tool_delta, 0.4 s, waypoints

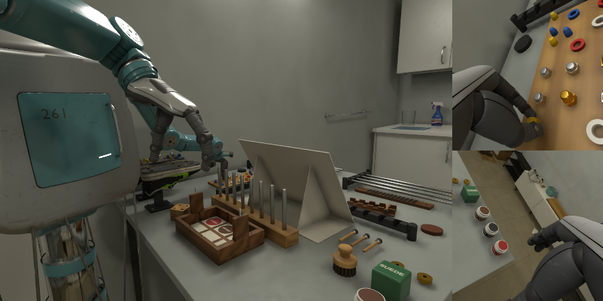R -83 90 426, 0 100 0, 88 0 -48, 96, tips 15 -12 123, 21 106 124, 4 106 125. L -27 387 1311, 0 100 0, -23 0 -97, 0, tips 15 -36 124, 16 -59 125, 6 -44 66. Base. Camera 416, -1 18 98, 100 4 0

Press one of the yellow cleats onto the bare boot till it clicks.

R500500500 L497509461500500501499t502487495i502513495m500499497 B500500500
